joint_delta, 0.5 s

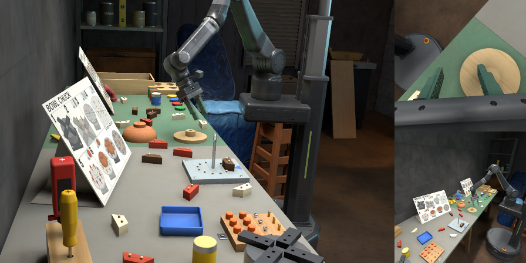R joints -43 52 77 29 68 61, 383 361 92, -48 17 -86, 52 84 -13, 56. Torso joints 475. Base. Camera 461 2081 527, -4 -96 -28, -100 3 5

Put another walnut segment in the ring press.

R610540452323627279500
